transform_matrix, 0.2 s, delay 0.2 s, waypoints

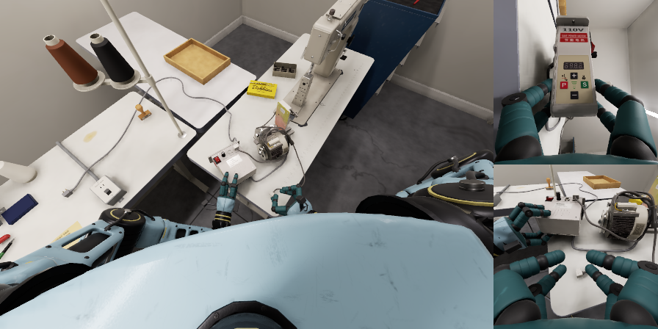R 262 -161 100, 80 42 -42, 47 -88 1, 24, tips 19 -20 109, 19 20 109, -19 23 132, -19 -22 131. L 365 -5 68, 93 -38 6, -6 -1 100, 49, tips 19 29 131, 19 -36 131, -19 -35 131, -19 29 131. Base. Head -12 65. Camera 113 -14 715, 42 -9 -90, -21 -98 0
right matrix: 0.366 0.468 0.804 0.262 0.201 -0.884 0.423 -0.161 0.909 0.007 -0.417 0.100; gripper: 0.024; thumb: 0.019 -0.020 0.109; index: 0.019 0.020 0.109; middle: -0.019 0.023 0.132; ring: -0.019 -0.022 0.131
left matrix: 0.374 -0.065 0.925 0.365 0.927 -0.010 -0.375 -0.005 0.034 0.998 0.056 0.068; gripper: 0.049; thumb: 0.019 0.029 0.131; index: 0.019 -0.036 0.131; middle: -0.019 -0.035 0.131; ring: -0.019 0.029 0.131
base: 0.000 0.000 0.000
head: -0.208 1.127

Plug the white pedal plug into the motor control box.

right matrix: 0.266 0.547 0.794 0.262 0.340 -0.823 0.454 -0.161 0.902 0.149 -0.405 0.090; ring: -0.019 -0.023 0.132
left matrix: 0.373 -0.079 0.925 0.365 0.927 -0.011 -0.375 -0.005 0.040 0.997 0.070 0.070; gripper: 0.034; thumb: 0.019 0.010 0.125; index: 0.019 0.001 0.120; middle: -0.020 0.002 0.120; ring: -0.019 -0.003 0.116
base: 0.000 0.001 0.000
